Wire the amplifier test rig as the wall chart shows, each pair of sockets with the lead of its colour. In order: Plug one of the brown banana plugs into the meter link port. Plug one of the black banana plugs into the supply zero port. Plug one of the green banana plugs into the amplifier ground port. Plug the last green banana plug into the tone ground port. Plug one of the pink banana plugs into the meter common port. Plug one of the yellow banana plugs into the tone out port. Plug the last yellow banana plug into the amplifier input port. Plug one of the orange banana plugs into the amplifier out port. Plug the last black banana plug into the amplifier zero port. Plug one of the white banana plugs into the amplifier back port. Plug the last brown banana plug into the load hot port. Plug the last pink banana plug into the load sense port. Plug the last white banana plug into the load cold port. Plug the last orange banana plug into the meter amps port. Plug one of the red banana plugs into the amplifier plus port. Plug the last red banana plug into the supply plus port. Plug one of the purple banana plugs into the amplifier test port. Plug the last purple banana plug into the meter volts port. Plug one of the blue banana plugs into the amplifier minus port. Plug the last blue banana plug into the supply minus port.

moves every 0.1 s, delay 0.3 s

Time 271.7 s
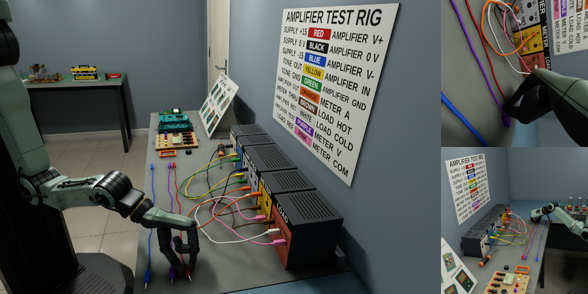C526 R479641367529579445594489534000t517543648i522568650m508552579r486550570e362620424

R508478475499487500500t503513496i501487495m500501499r500502499
R505476498498484500500t504515495i502486495
R500479524498483500500t504517494i503484494r500501500
R497482542498484500500t504519494i503482493
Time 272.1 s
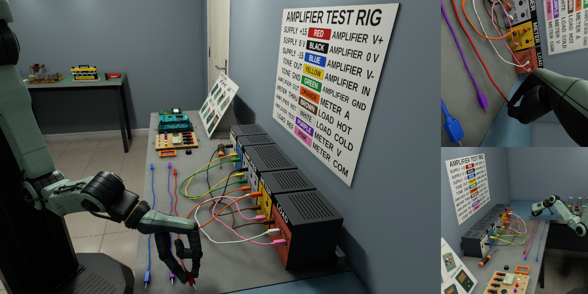C526 R483631353535578448589490545000t517543648i522568650m508553576r486551568e372618415

R495485549498486500500
R495487550499487500500
R495488550500487500500
R496489551499487500500
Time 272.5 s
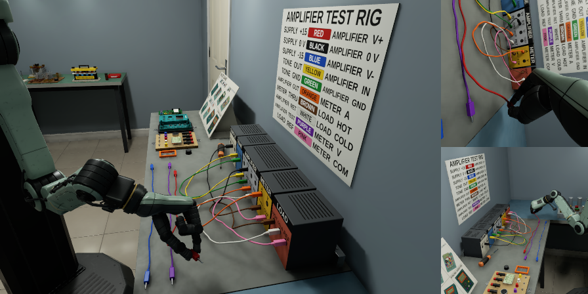C526 R483621366547576455575492565000t517543648i522568650m508554576r486552567e375617412

R497489551499486500500
R497489551499485500500
R498491551499485500500
R499492551500485500500
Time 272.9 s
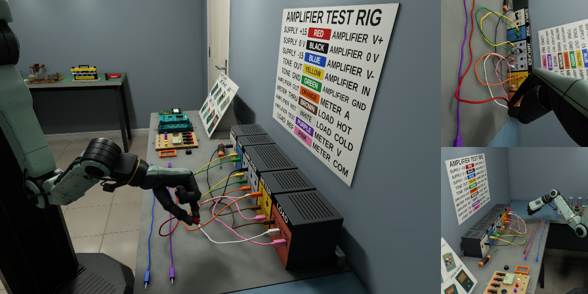C526 R482616388555575464561494579000t517543648i522568650m508554576r486552567e372618417

R500492551500484500500
R501493551499483499500
R502495551499482499500
R504496551499482499500
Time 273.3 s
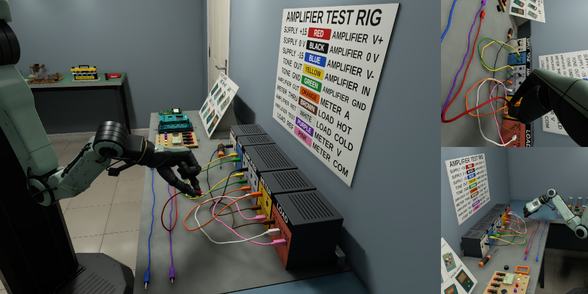C526 R481612408562574474544495590000t517543648i522568650m508554576r486552567e372619421

R509497550499483499500
R514499549499483499500
R522502546500484500500
R529505541500486500500
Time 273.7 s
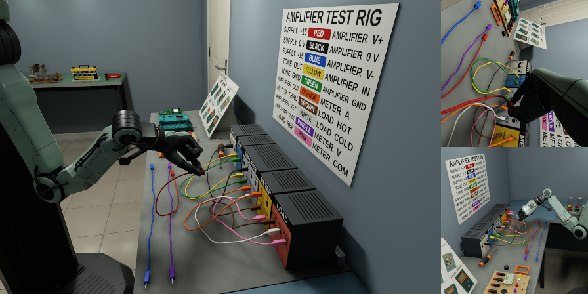C526 R483609434568572491516498599000t517543648i522568650m508554576r486552567e376618423

R533509533500488499500
R534512527500491499500
R529514519501494499500
R523515511501497499500
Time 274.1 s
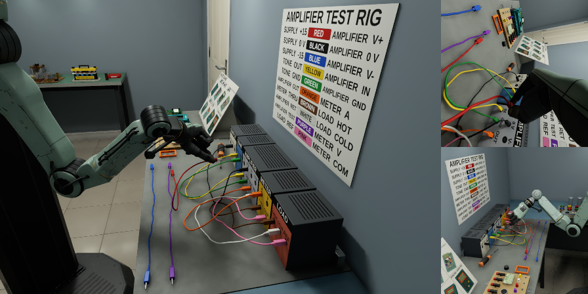C526 R491610452569572504495499600000t517543648i522568650m508554576r486552567e387615426

R518516506
R514517503
R509511501
hold
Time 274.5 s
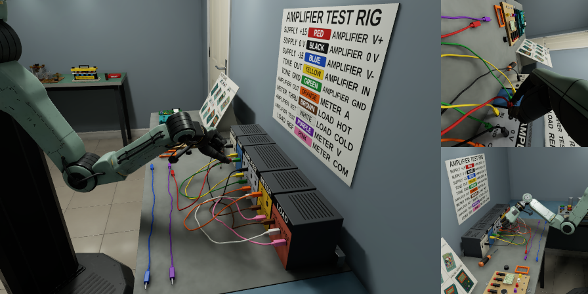C526 R505617461569571511485499599000t517543648i522568650m508554576r486552567e396611427

Rt505516495i503485495
Rt504510497i501491497
Rt504508498i501492498
hold
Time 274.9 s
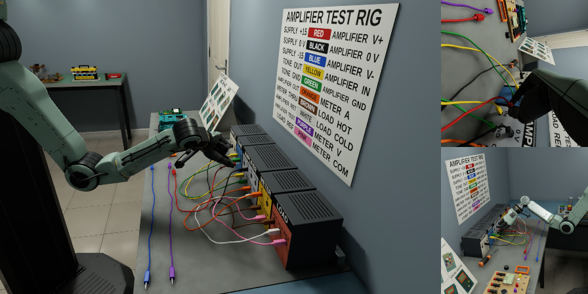C526 R508621462569571511485499599000t517543648i522568650m508554576r486552567e397610428

hold
Rt502509498
hold
R504500501
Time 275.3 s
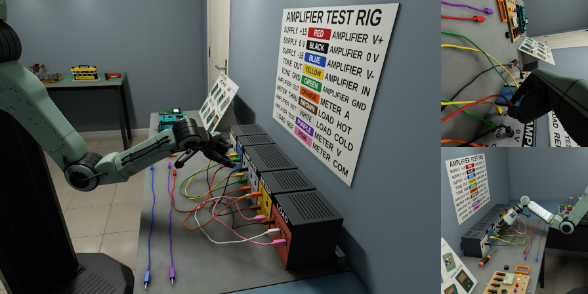C526 R508621462569571511485499599000t518542649i522568651m508554576r486552567e397610428

R510499501500501501500
R512499502
R510499502
R508498502499500502500
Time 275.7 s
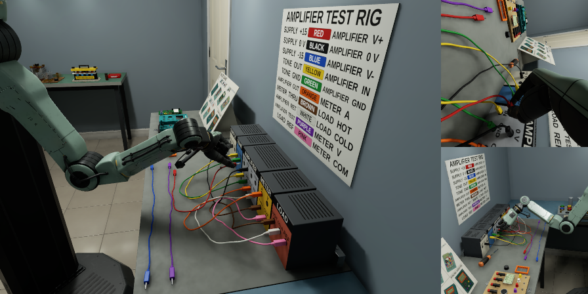C526 R508621462569571511485499599000t518542649i522568651m508554576r486552567e398610428

R506497501499500505500
R504498500499501504500t502510497
R502499500t502512496i502489496
Rt502514495i502487495
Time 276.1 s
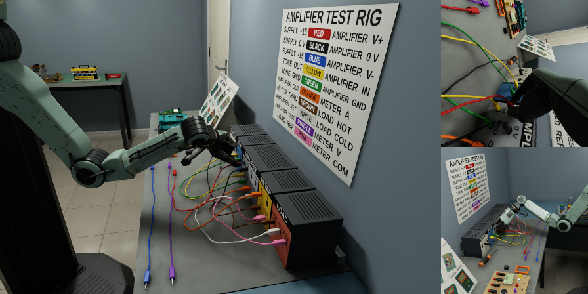C526 R513620463567573510486499599000t518542649i522568651m508554576r486552567e402608428

Rt502515495i502485494
Rt503517494i503484494
R501500500t503519493i503482493
R503500500500500501500
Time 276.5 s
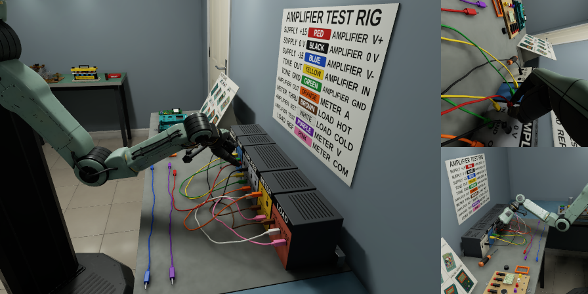C526 R513620463565575509487500599000t518543648i522568650m508554576r486552567e405606428

R504500501500500502500
hold
hold
hold
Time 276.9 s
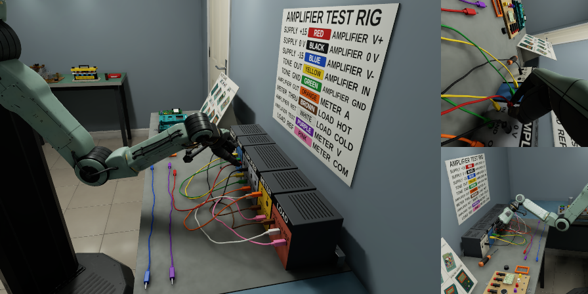C526 R514620463565576509487500599000t518543648i522568650m508554576r486552567e405606428

R500500501
R500501501500500501500t503513496i502488496
R502500501499500502500t502508498i501493498
R504499500499500503500
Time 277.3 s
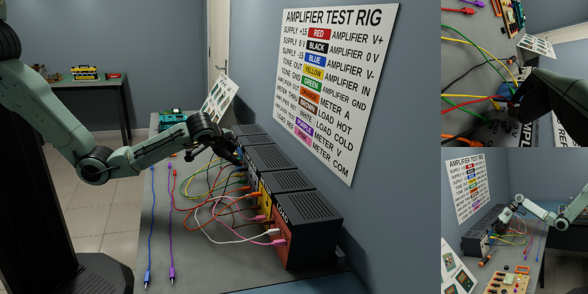C526 R514620463564576509487499599000t517543648i522568650m508554576r486552567e406605429

R504500500t502510497i502490496
R504501501t502513497i502488496
R504501502t502515495i502486495
R504500502t501517495i502485495
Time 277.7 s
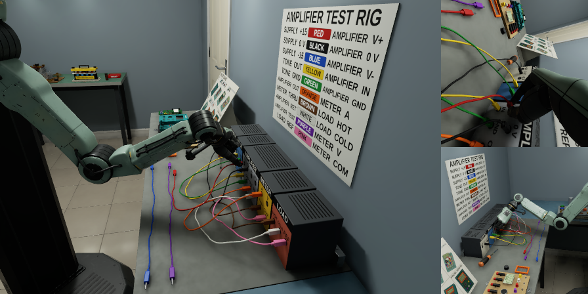C526 R515620463562578508487500599000t518542648i522568650m508554576r486552567e408604429

R504500501t502518494i503483494
Rt501514495i502486495
R503501500500500498500t500505499i500495499
R502501500501500497500t500499500i499500500
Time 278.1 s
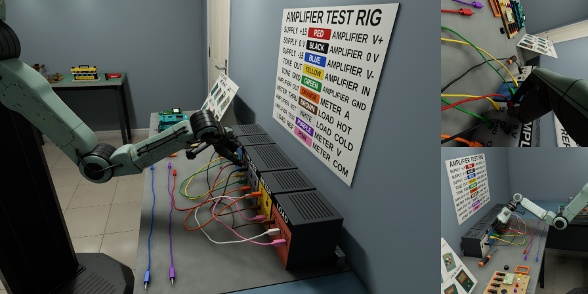C526 R515620464561579508487500599000t519543648i522568650m508554576r486552567e409604429

R502501500501500496500i500501500
R501501500500500496500t500499500
R499501500500500496500i500501500
R497501499501500496500t500498500i500503500
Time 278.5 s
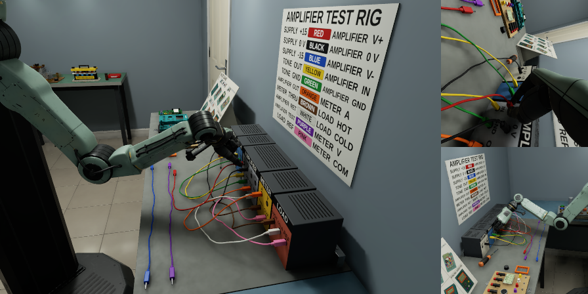C526 R515620464564577509487500599001t519541649i522569651m508554576r486552567e408604429

R492502497501500496500t500497499i499504499
R487503496501500497500t501501500i500498500m499498514r500496512
R485504496500500497500t501501500i500496500
R487503496500500496500t501500500r500498510
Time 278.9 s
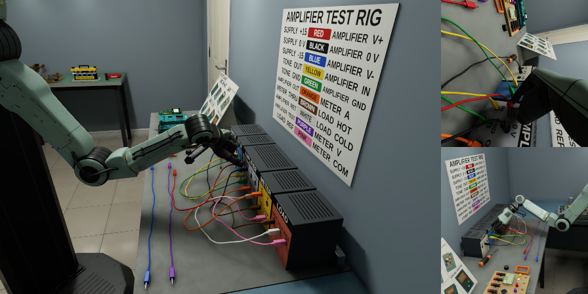C526 R515620464568573509487500599003t519540649i522570650m508554576r486552567e405606429

R491502498501500496500i501494500m500501503
R496501499501501497500i500495500
Ri501495500
R500501500500500499500t500508498i501493497m500500499r500500499
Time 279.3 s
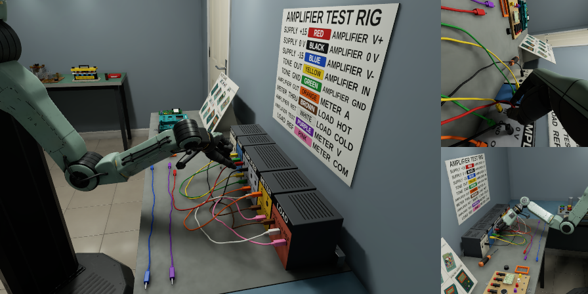C526 R509621462572569509487500599002t519539648i522568650m507552589r486548579e397611428

Rt500501500i501497499m500500501r500499500
Rt500503501i501495499
Rt500501501i501496499m500500501r500500501
R501500500t500504501
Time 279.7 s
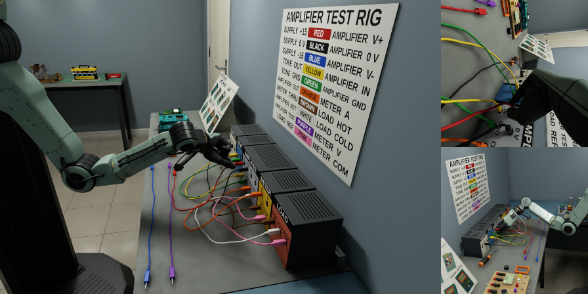C526 R509621462574567510487500599000t520542648i522563650m508552589r486549579e394612428

R504500501t500505500i499500500
R506499502t500505500
R508500502t500506499
R509500502t500507498i501494498m500500499r500500499
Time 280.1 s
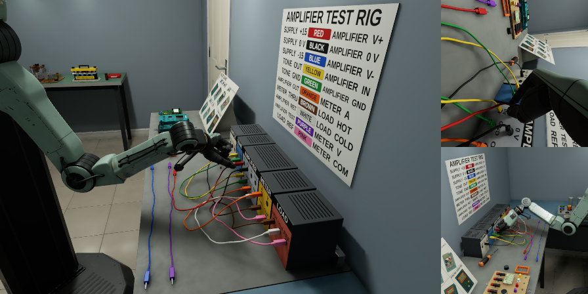C526 R509621462574567510487500599000t520543649i523563650m508552590r486548580e394612428

R510500501t500510497i502489497m500500497r500500497
R511500501t499507497i501491497m500500496
R511501503t499508497r500500497
R510501504t499509497i501490497m500500497r500501498
